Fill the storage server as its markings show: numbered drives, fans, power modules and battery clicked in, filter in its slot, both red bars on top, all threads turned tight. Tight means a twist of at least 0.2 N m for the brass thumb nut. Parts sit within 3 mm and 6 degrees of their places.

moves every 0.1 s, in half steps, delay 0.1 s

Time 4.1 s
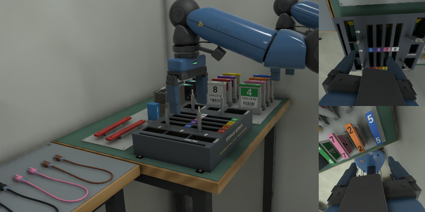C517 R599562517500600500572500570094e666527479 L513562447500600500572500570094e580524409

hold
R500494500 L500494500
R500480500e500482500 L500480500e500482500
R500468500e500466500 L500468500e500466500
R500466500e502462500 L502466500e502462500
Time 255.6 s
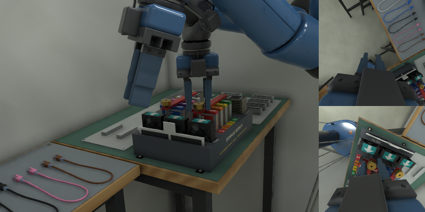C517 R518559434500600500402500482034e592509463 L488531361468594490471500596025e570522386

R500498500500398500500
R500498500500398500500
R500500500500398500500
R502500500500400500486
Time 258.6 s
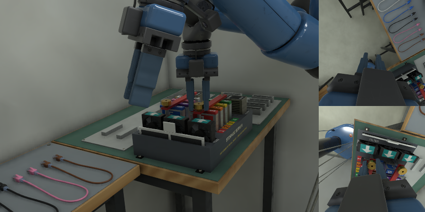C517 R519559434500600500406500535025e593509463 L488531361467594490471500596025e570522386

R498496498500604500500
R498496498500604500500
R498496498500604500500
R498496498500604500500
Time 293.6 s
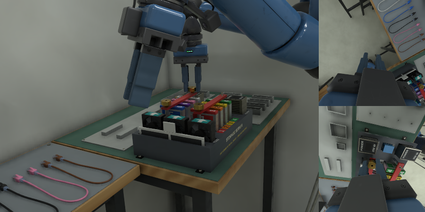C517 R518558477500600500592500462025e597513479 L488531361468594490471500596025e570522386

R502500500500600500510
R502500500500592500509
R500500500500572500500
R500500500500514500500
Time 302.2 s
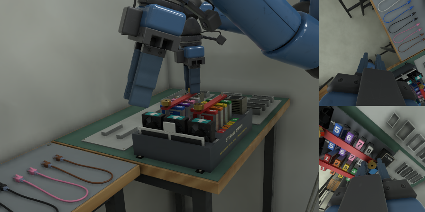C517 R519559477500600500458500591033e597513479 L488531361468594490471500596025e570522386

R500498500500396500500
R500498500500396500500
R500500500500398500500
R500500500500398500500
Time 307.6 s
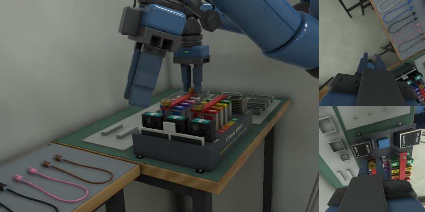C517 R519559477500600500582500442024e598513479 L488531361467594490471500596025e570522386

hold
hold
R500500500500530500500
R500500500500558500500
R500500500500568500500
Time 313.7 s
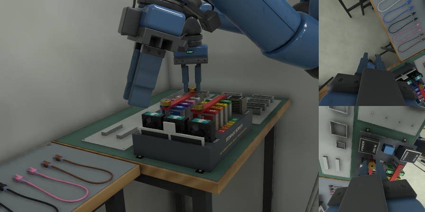C517 R518559477500600500597500476024e598513479 L488531361468594490471501596025e570522386

hold
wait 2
R500500500500502500510
R500500498500502500509
hold
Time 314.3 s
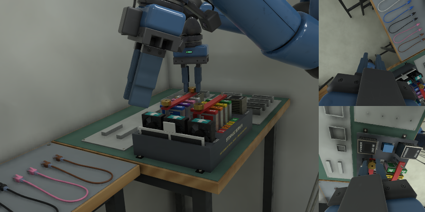C517 R518559477500600500597500474024e597513479 L488531361468594490471500596025e570522386

hold
R500498500
hold
R502492500
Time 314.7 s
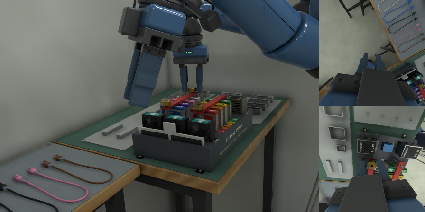C517 R518559477500600500596500474033e597513479 L488531361468594490471500596025e570522386

R502478500
R498468514500494500500
R496468536500484500500
R494478558500474500505
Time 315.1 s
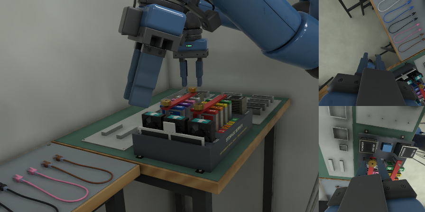C517 R518553481500600500598500479033e596512480 L488531361467594490471500596025e570522386

R494492572500468498500
R494502582500464498500
R494510584500462500500
R494514582500462502500
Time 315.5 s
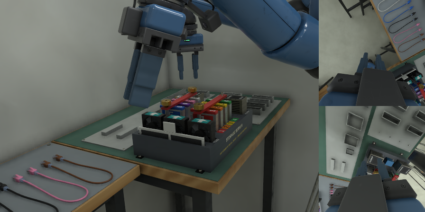C517 R517553498500600499600500506038e594511486 L488531361468594490471500596025e570522386

R494514582502462500500
R492516582502462500500
R492516582500462500500
R494516582500462500500
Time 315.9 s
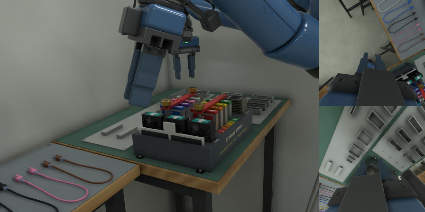C517 R515557516501600499594500534038e591508494 L488531361467594490471500596025e570522386

R494516582502462500500
R494518582502462500500
R494516582500462502500
R494516582500462502500
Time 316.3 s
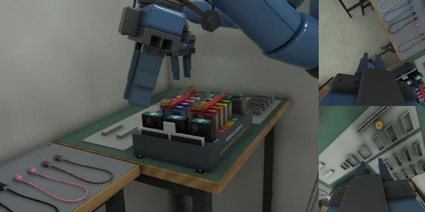C517 R514561534500600500580500560038e586503502 L488531361468594490471500596025e570522386

R494518582500462500500
R494516578502464500500
R494514572502468500500
R494514556500474500500
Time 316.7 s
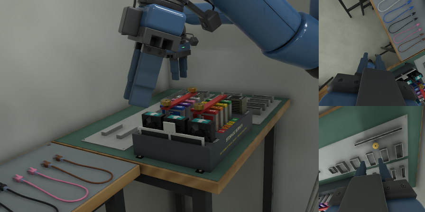C517 R512565552501600500561500579038e581494512 L488531361467594490471500596025e570522386

R496512532500484500500
R500508514
hold
hold
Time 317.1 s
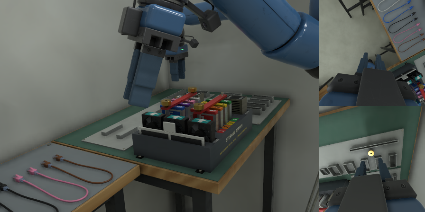C517 R512567556501600500555500583038e578490516 L488531361468594490471500596025e570522386

hold
hold
R500504500 L500504500
R500518500e502520498 L500518500e500518500
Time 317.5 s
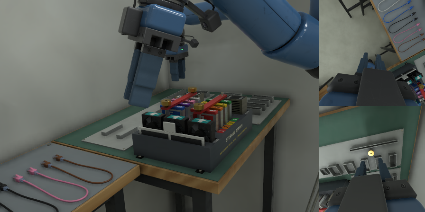C517 R512567556501600500555500583038e578490516 L488532361467594490471500596025e570522386

R500534500e502540498 L500534500e498536500
R500546498e500546500 L500544500e500544500
R498548500e498540500 L500548500e504542500
R500546500e500540500 L500548500e504542500
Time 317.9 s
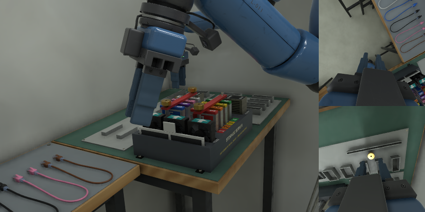C517 R512576556501600500556500583038e578499516 L488541361467594490471500596025e570530386

R500534500e502544498 L500536500e498540498
R500518500e504534498 L502518500e494528498
hold
hold
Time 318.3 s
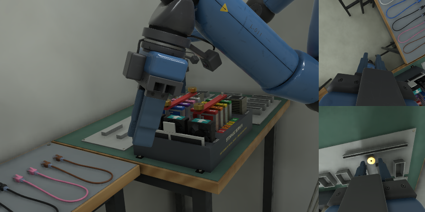C517 R512581556500600500556500583038e578505516 L488546361468594490471501596025e570537386

hold
L500500500
hold
R498508502500498500500
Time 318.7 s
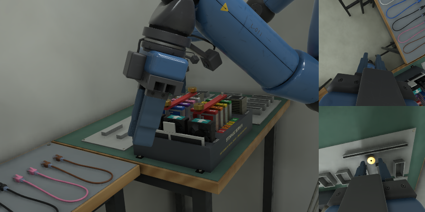C517 R512581556501600500556500583038e578505516 L488546361467594490471500596025e570536386

R496518502500496502500
R494524500
R498526500
R500518500
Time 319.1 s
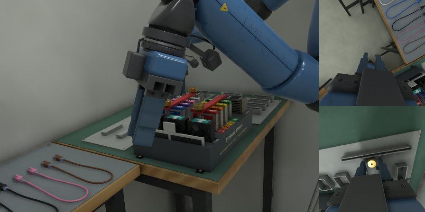C517 R511586556500600500554500584038e576501517 L488546361468594490471500596025e570536386

R500508500
hold
R500500500500500500481
hold
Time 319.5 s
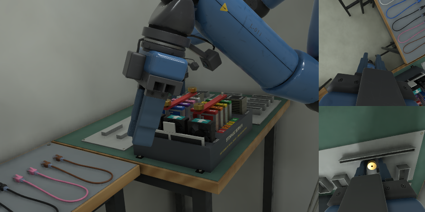C517 R511587556500600500554500584038e575500518 L488546361468594490471500596025e570536386

R500498500
hold
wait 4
R500498500
R500488500e502490500 L500488500e500488500
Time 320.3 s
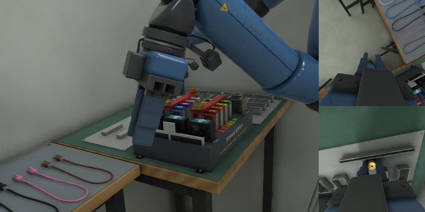C517 R511587556500600500554500584024e575500518 L488546361468594490471500596025e570536386

R500472500e502474500 L500472500e500472500
R500458500e504466498 L502458500e498462500
R502450498e506472496 L502450498e494460498
R502454498e506470496 L502454498e496460498
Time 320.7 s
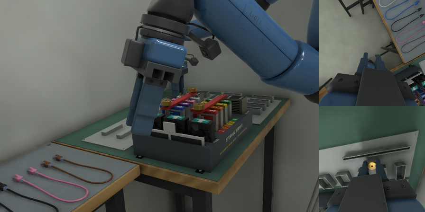C517 R511580556500600500554500584024e576495517 L488539361468594489471501596025e569529386

R502460500e502464498 L500462500e500460500
R500470500e496454502 L500470500e506460502
R500486500e492460504 Le508472502
Re496482502
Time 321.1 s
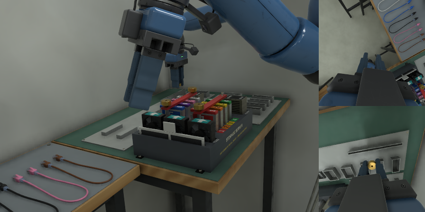C517 R511572556500600500554500584024e575485517 L488531361467594490471500596025e570521386

hold
L500498500
hold
R500498500500498500500
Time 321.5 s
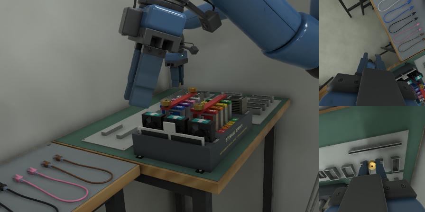C517 R511573556500600500554500584024e575485517 L488531361468594490471500596025e570522386

R502494492500490500500
R506490482500480500500
R512488464500462500500
R516486448500444500500
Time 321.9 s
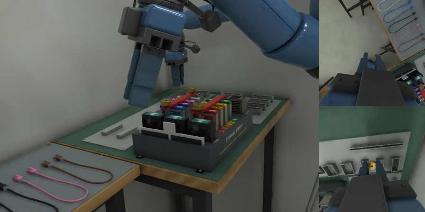C517 R512571552500600500539500592024e579493513 L488531361468594489471501596025e570522386

R520484438500432500500
R522484432500426500500
R522486430500424500500
R520488430500424500500
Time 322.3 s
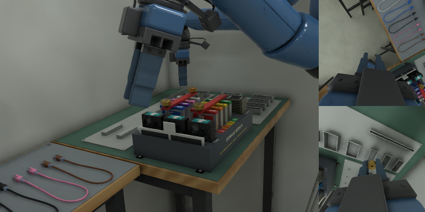C517 R516567538499600500485500599024e589505503 L488531361468594490471500596025e570522386

R520488432500422498500
R522488432500422498500
R522488432500424500500
R520488430498424500500
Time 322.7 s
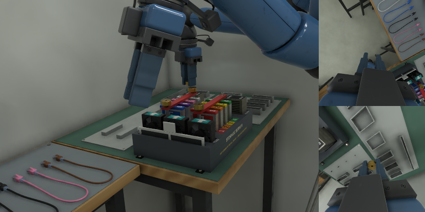C517 R521565523499600501433499574024e596511495 L488531361468594489471501596025e570522386

R520486430498424498500
R520486432500424500500
R520488432500422500500
R522488432500422500500
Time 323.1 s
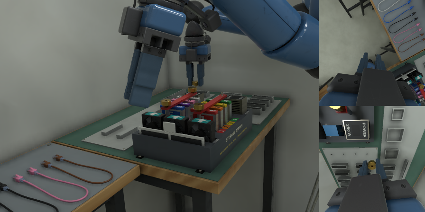C517 R526562507500600500403500524024e603515488 L488531361468594490471501596025e570522386

R522488432500424500500
R522488430500424498500
R520486432500424498500
R520488432498424500500
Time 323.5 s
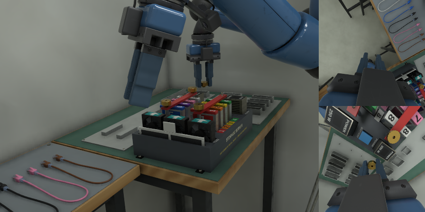C517 R530559492500600501406500466024e608517483 L488531361468594490471501596025e570522386

R520488432498422500500
R520488432500422500500
R520486430500424500500
R522488432500426498500
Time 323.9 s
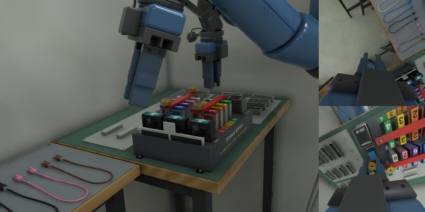C517 R535556477499600501441500419024e612519479 L488531361468594490471501596025e570522386

R518490438500432500500
R516492448498440500500
R512498466498460500500
R506504482500480500500
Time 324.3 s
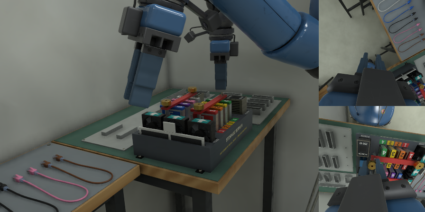C517 R538555466499600500481500402024e615519476 L488531360468594490471500596025e570522386

R502504494500492500500
hold
hold
hold
R498498498
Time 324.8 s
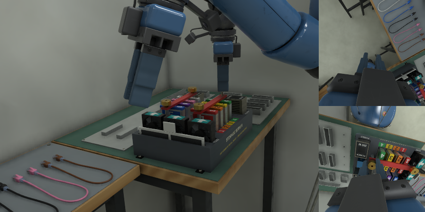C517 R539556465499600500484500401024e615519476 L488531361468594490471500596025e570522386

R496500498500502498500
R496500498
R498502500
R498502500
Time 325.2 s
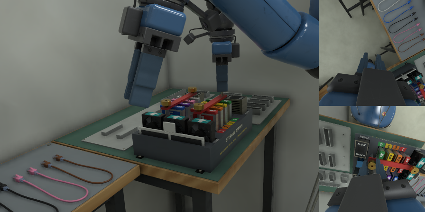C517 R538556464500600500483500401024e614519476 L488531361468594490471500596025e570522386

R500502500
hold
R502502500
R502502500
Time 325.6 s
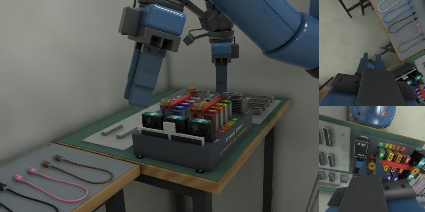C517 R538556464500600500483500401024e614519476 L488531361468594490471500596025e570522386

hold
R500502502
R498502502
R498504500
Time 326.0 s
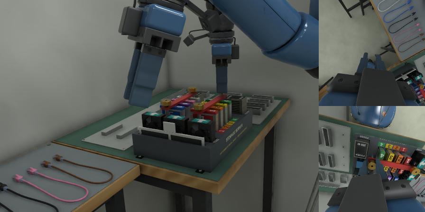C517 R538557465500600500483500401024e614519476 L488531361468594490471500596025e570522386

R500508500
R500510500
hold
hold
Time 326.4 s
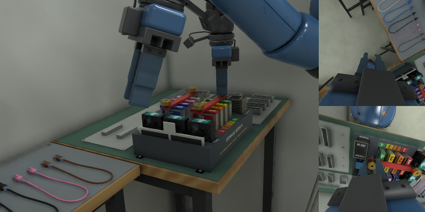C517 R538558464500600500483500401024e614519476 L488531361468594490471500596025e570522386

hold
R500498500500534500500
R500498500500572500500
R500498500500594500500
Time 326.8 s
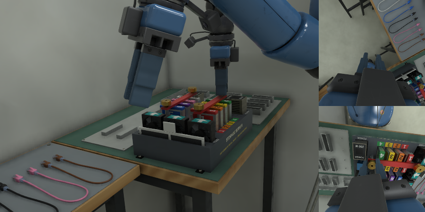C517 R538558465500600500458500409024e614519476 L488531361468594490471500596025e570522386

R500498500500604500500
R500498500500608500500
R500498500500610500500
R500498500500610500500
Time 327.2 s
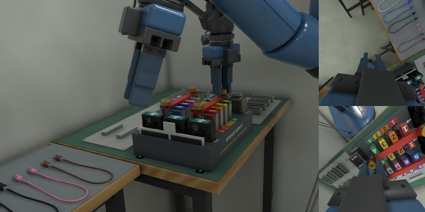C517 R538558465500600500405500468024e614519476 L488531361467594490471500596025e570522386

R498498500500610500500
R498500498502610500500
R498500498502610500500
R498500500500610500500
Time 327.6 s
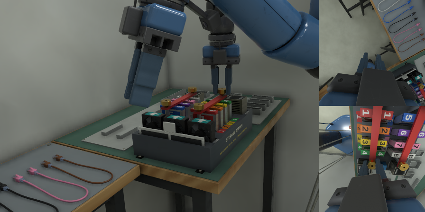C517 R538558465500600500413500549024e614519476 L488531361467594490471500596025e570522386

R498500500500610500500
R498500500500610500500
R498500500500610500500
R498500500500610500500
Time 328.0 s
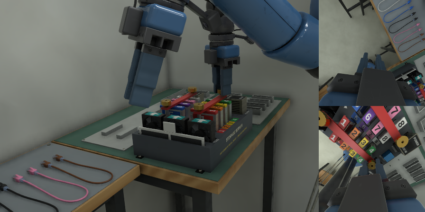C517 R538558465500600500478500597024e614519476 L488531361467594490471500596025e570522386

R498500500500610500500
R498500500500610500500
R498500500500612500500
R498500500500610500500
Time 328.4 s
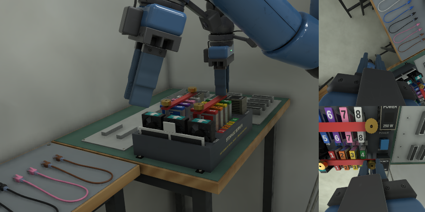C517 R538558464500600500558500582024e614519476 L488531361467594490471500596025e570522386

R498500500500610500500
R498500500500610500500
R498500500502610500500
R498500502502610500500
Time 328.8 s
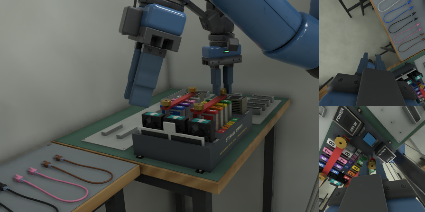C517 R538558464500600500599500512024e614519476 L488531361467594490471500596025e570522386

R498500502500610500500
R498500502500610500500
R498500500500608500510
R500500500500600500500
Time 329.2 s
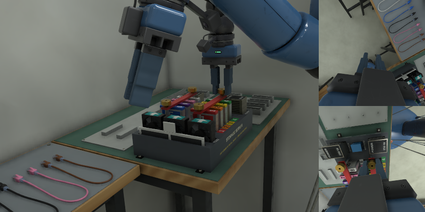C517 R538558464500600500576500435024e614519476 L488531360467594490471500596025e570522386

R500500500500578500500
R500500500502516500500
R500500500502452500500
R500500500500416500500
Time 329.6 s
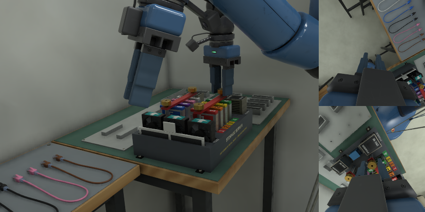C517 R538558464500600500565500424034e614519476 L488531361468594490471500596025e570522386

R500500500498402500500
R500500500500400500500
R500500502500398500500
R502500500500398500500
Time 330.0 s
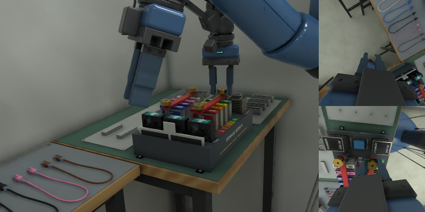C517 R538559465500600500599500490034e614519476 L488531361468594490471500596025e570522386

R502500500500398500500
R500498500500398500500
R500498500500398500500
R500500500500398500500
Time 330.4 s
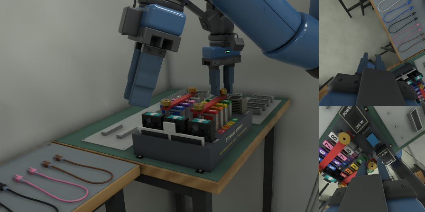C517 R538558464500600500578500562034e615519476 L488531361468594490471500596025e570522386

R500500500500396500500
R500500500500398500500
R500500500500398500500
R500500500500398500500
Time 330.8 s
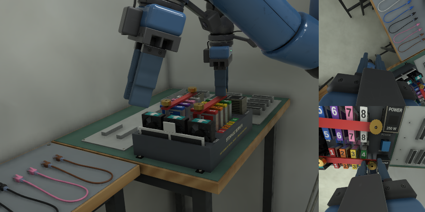C517 R538559465500600500512500599034e615519476 L488531361468594490471500596025e570522386

R500498500500398500500
R500498500500398500500
R500500500500398500500
R502500500500398500500
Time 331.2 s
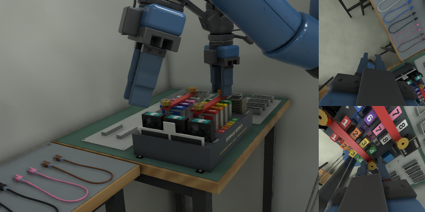C517 R538558464500600499438500579034e614519476 L488531361468594490471500596025e570522386

R502500500500398500500
R500500500500398500500
R500500500500398500500
R500500500500396500500
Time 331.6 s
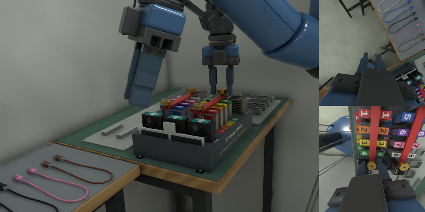C517 R538559464500600500401500513034e614519476 L488531361468594490471500596025e570522386

R500500500500396500500
R500498500500398502500
R500498500500398502500
R502500500500398500500
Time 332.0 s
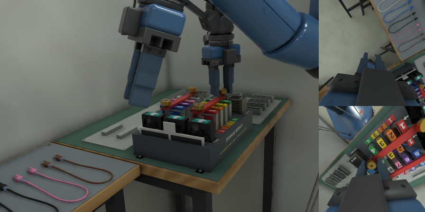C517 R538558465500600500421500439034e614519476 L488531361468594490471500596025e570522386

R502500500500400500486
R500500500500408500500
R500500500500424500500
R500498500500456500500
